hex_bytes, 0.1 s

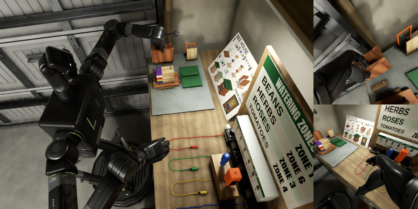R -96 757 336, -16 87 47, 95 0 32, 96, tips 15 -12 123, 21 106 124, 4 106 125, -13 107 122, -28 104 102. L -45 860 1042, 1 100 0, 7 0 -100, 11, tips 15 -33 124, 24 -59 125, 6 -59 125, -10 -42 56, -22 -41 51. Base. Camera 1015, -8 81 58, 100 9 0

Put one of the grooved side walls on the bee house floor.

8008008008008008000008008008008008008008008008008008008008008008007FE8E27FA800800800FFF8008008007F980C7FD8008008008037E97F67F97EE7F8800800800
